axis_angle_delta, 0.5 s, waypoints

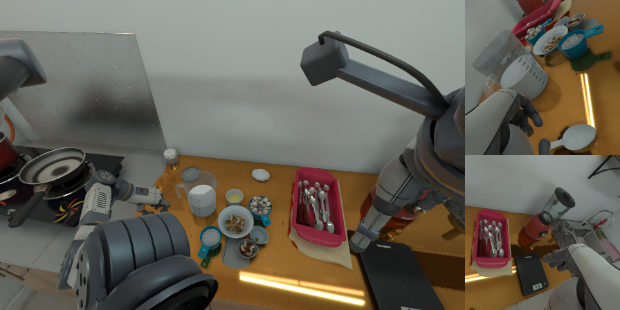R 318 63 447, 0 0 -100, 100 0 0, 96, tips 15 -12 123, 21 106 124, 4 106 125, -13 107 122, -28 104 102. L 104 546 39, 6 -4 -100, -94 33 -7, 9, tips 17 -30 106, 18 -64 108, 6 -43 74, -10 -41 66, -21 -39 60. Camera 91 68 650, 46 61 -64, 80 -60 0

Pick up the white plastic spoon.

left position: 0.5 0.7 -1.7; rotation: 0.08 0.17 -0.98 11.6; gripper: 0.9; thumb: 0.0 0.0 0.0; index: 0.0 0.0 0.0; middle: 0.0 0.0 0.0; ring: 0.0 0.0 0.0; little: 0.0 0.0 -0.1
